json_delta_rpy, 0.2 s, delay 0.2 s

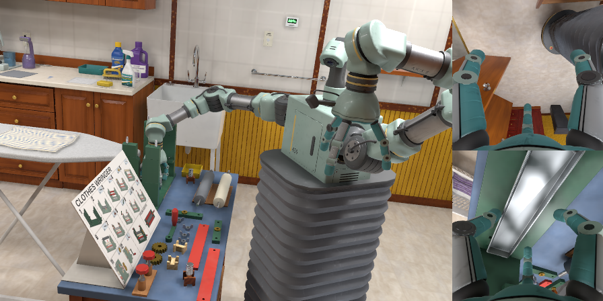R 442 -560 50, -2 1 -100, -88 47 2, 95, tips 0 -56 147, 48 28 146, -48 28 146. L 271 408 528, 0 0 -100, 0 -100 0, 142, tips 0 82 147, 71 -41 147, -71 -41 147. Base. Camera 848 1089 840, -38 -86 -35, -93 37 9

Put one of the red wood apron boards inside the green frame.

{"right": {"position": {"x": -24.4, "y": 42.5, "z": 19.0}, "grip": 0.68}, "left": {"position": {"x": -0.6, "y": 0.1, "z": 0.1}}}
